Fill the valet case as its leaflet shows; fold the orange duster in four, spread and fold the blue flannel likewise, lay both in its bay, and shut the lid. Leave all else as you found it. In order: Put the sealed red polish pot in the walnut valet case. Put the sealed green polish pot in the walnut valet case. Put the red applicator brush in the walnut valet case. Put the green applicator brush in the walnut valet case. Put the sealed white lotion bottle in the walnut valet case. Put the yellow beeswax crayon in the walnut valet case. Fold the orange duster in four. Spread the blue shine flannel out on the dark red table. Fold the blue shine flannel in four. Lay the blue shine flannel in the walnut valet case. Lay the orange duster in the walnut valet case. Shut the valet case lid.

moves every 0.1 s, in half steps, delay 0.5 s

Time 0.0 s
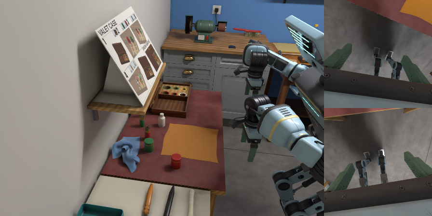C531 R615661544500600500504500600110e634620618 L591673462500600501504499600110e627630394

hold
B503501500
B511504500
B523509499
B535514499
B544517499
B551520499
B556522499
B559523498
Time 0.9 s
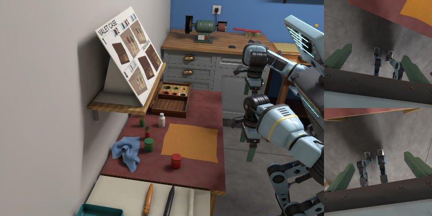C531 R611660543499600500504500600110e630620617 L587672460499600501505499600110e622630392

B560523498
B559523498
B555521499
B548519499
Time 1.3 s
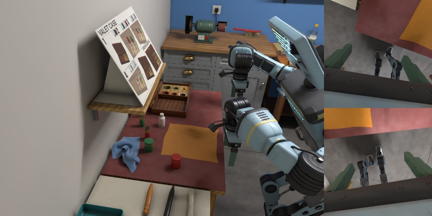C531 R589660536499600500504500600110e608620609 L565673453499600501505499600110e600630385

B540516499
B530512499
B520507500
B508503500
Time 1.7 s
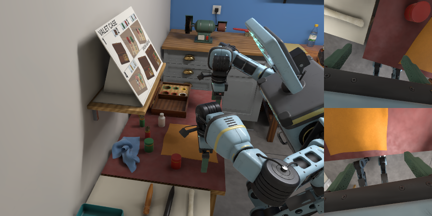C531 R563661527500600500505500600110e583620601 L538673445500600501505499600110e573630377

hold
hold
hold
hold
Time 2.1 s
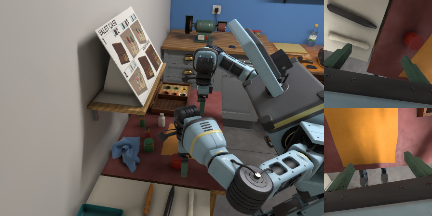C531 R549661523500600500505500600110e571620597 L524673441500600501506499600110e561630373

hold
hold
hold
R488500475500502504462 L513500477
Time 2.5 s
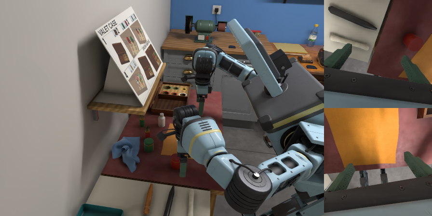C531 R549660523500600500505500600110e569620596 L524673441500600501506499600110e559630372

R475500447500504506500 L525500450
R463500420503506510500 L538500426
R454500405503506512500e457478412 L545498411
R452500401501508514500 L548498405
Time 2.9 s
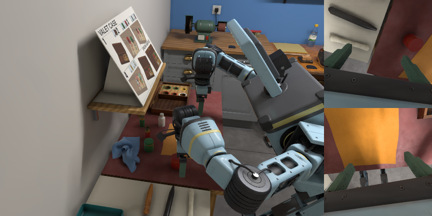C531 R549660523500600500505500600110e569620596 L524673440500600501506499600110e559630372

R452502399501508514500 L549498407498500498500
R452514401501506512500 L540500426
R454530405501506510500 L529500444
R459556418500504508500 L514500471
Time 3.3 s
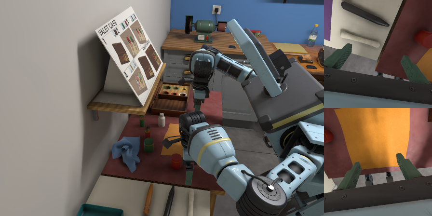C531 R541661507493600501509500600072e561617582 L531673426499600501506499600110e569632360

R466576430e482532433 L506500492
R472590442 L500500500
R477592447
R482580459 L500500500
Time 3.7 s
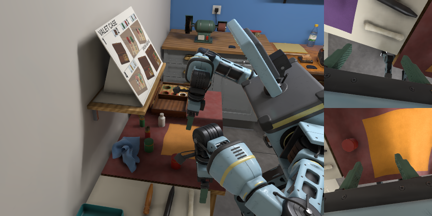C531 R532662488486599503514499599072e555616566 L539673411500600500506500600110e582634350

R486558471
R493530484
hold
R498502500
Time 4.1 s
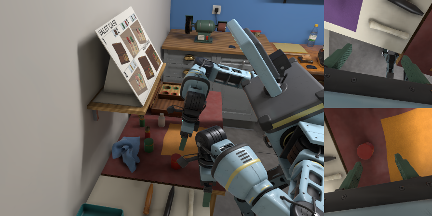C531 R526679474484599503515499599072e551622549 L540673408500600500506500600110e585635348

hold
R498502500
R492512498500502502500
R484524497
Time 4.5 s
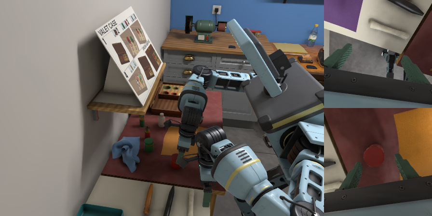C531 R523689468483599503515500599072e550630542 L540673408500600500506500600110e585635348

R480530497
R482528497
R490518499
hold
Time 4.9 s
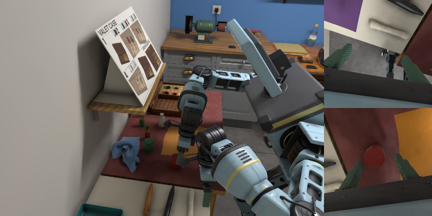C531 R523690468483599503515500599072e549630542 L540673408500600500506500600110e585635348

hold
hold
R502492500498500500500
R504486500
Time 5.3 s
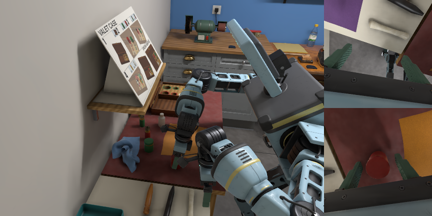C531 R519696467483598503516500599072e549634540 L540673408500600500506500600110e585635348

hold
hold
R500500500
hold
R500500500500498500460
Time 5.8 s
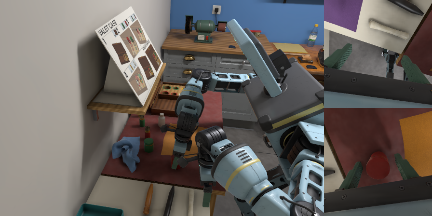C531 R519695467482598502516501599072e549633540 L540673408500600500506500600110e585635348

R500500500500498500460
R500500500500500500460
R500500500500500500460
R500500500500500500490
R500500500500500500490
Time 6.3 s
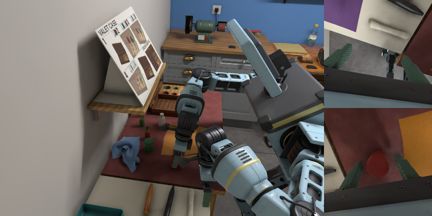C531 R519694467482598502515501599064e549633541 L540673408500600500506500600110e585635348

R500496502500500500490
R501478512
R502456528
R503436550
R502430568
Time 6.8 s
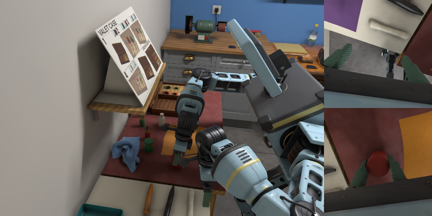C531 R519694467482598502515501599043e549633541 L540673408500600500506500600110e585635348

R505446586
R506466600e518476593
R506484606
R504494608
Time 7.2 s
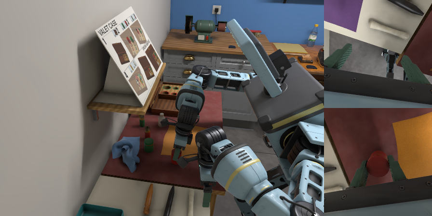C531 R520685473482598502515501599043e550628547 L540673408500600500506500600110e585635348

R506500608
R506500608
R506500608
R506500608e549506583
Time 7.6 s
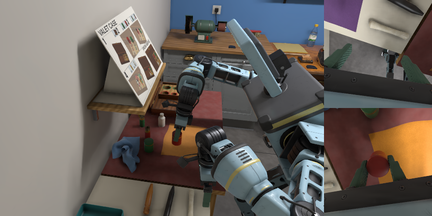C531 R521677494482598502515501599043e553623567 L540673408500600500506500600110e585635348

R506500608502500498500e555506581
R504500608e559508575 Le500490500
R504500608e560508569
R506498608
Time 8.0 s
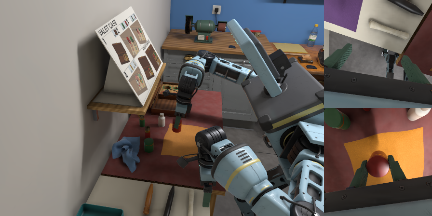C531 R522677517482598502515501599043e561625588 L540673408500600500506500600110e585635348

R506500608
R506500608
R504500606
R504498606
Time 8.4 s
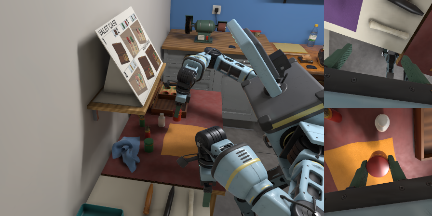C531 R522677541483598502515500599043e574627605 L540672408500600500506500600110e586634348

R506500608
R506500608e562508530
R504500608
R504498608
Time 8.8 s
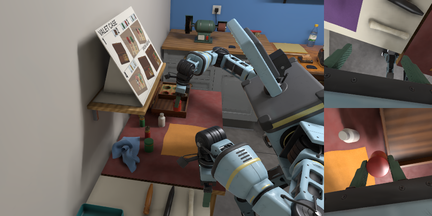C531 R524677564483598502515500599043e588631617 L540673408500600500506500600110e586634348

R506500608
R506500608
R506500608
R502504604
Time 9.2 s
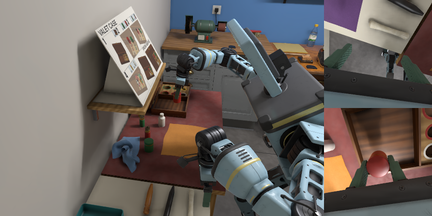C531 R525677588483598502515500599043e601634624 L540673408500600500506500600110e586634348

R483516585
R462526562e471496490
R444524535e449490483
R435516518502500500500
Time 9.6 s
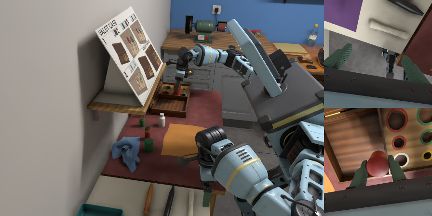C531 R526677611483598502515501599043e610636627 L540673408500600500506500600110e586634348

R436510508
R446506505
R468504502
hold
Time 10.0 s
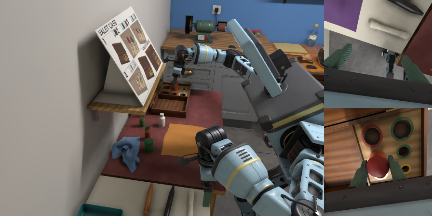C531 R521681625483599502515501599043e608637626 L540672408500600500506500600110e586634348

hold
hold
R497498488
R495500480
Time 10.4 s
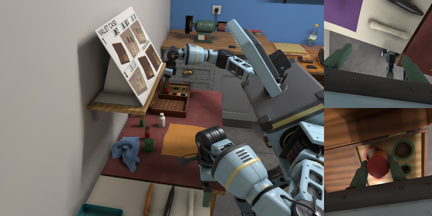C531 R508683627483599502515500599043e594636621 L540673408500600500506500600110e586634348

R495506484
R498514494
R500516500
R500514502
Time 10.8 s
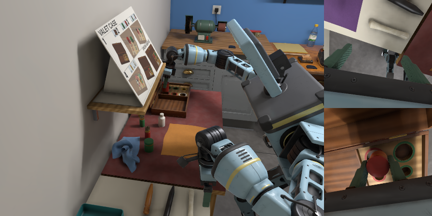C531 R508683627483599503515500599043e594636621 L540673408500600500506500600110e586634348

R500510500
R500510500
R502514500
R500522500
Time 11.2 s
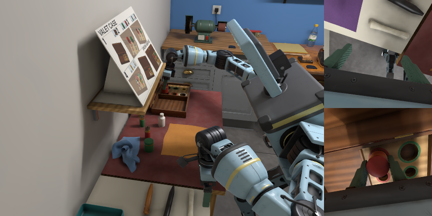C531 R507686625483599503515500599043e594636621 L540673408500600500506500600110e586634348

R500520500
R500516500
R500510500
hold
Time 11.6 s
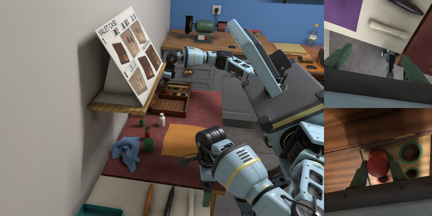C531 R507688625483598503515500599043e594637621 L540673408500600500506500600110e586634348

hold
R500502500500500500515
hold
hold
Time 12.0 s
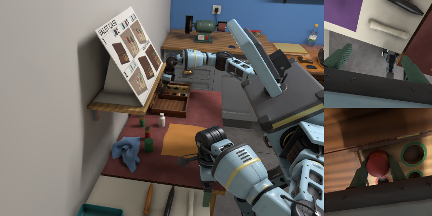C531 R507692625483599503515500599043e594638621 L540673408500600500506500600110e586634348

hold
R510494497
R530482492500500504500
R555476487500500508500
R583476479501500510500
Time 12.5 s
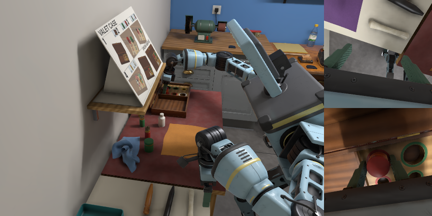C531 R507692625483598503515500599057e594639621 L540673408500600500506500600110e586634348

R574470464503500510500
R533452442501500510500
R495452420501500510500
R476470403501500510500e471482492 Le500500502
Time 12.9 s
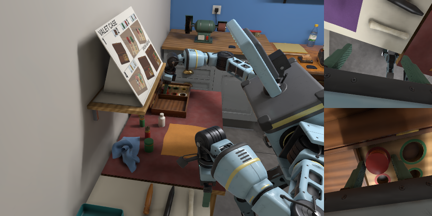C531 R510691624482598503515500599058e598638623 L540673408500600500506500600110e586634348

R472488396501500510500
R472496394501500510500
R472500394501500510500
R470500394503500510500
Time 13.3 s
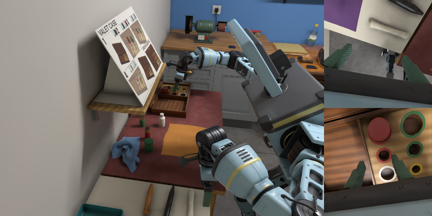C531 R523683616474596504515500599058e613639628 L541672409500600500506500600110e586634348

R470500394503500510500e436482470
R469498392501500510500
R472498394501500510500
R472500394501500510500
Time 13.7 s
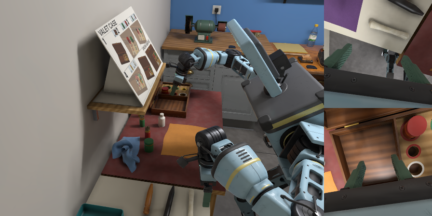C531 R518679595467594505516500599058e605636626 L540673408500600500506500600110e586634348

R470498396501500510500
R472498394501500510500
R472500394501500510500e430490432
R472500396503500510500e433486426
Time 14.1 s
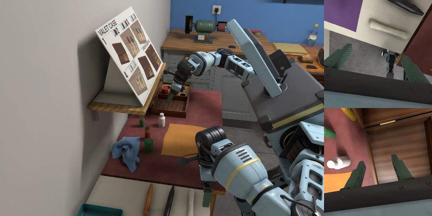C531 R512679571460591507516499599058e591633619 L540673408500600500506500600110e585634348

R470498396503498510500e437486420
R470498394501498510500
R472498394501500510500
R472500394501500512500
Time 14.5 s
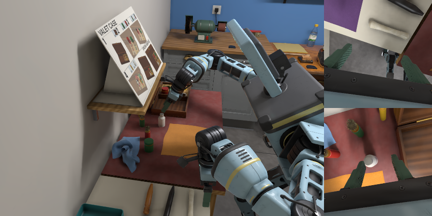C531 R505679545453588508516500599058e572631603 L540673408500600500506500600110e586634348

R472502396501500512500
R474510399501500510500
R477520415500500506500
R484530439500500504500
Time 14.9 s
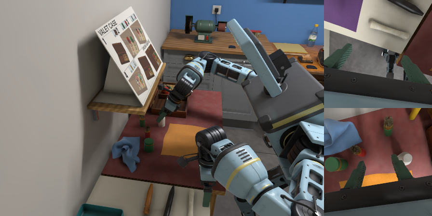C531 R499678522447584509516500599058e559629585 L540673408500600500506500600110e586634348

R492528464
R497516486500498502500
hold
hold
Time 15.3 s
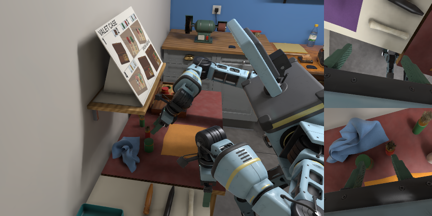C531 R493680499441580510517500599058e551631565 L540673408500600500506500600110e586634348

R500498502500500500500
R494508502500500500514
R484526505
R480542507
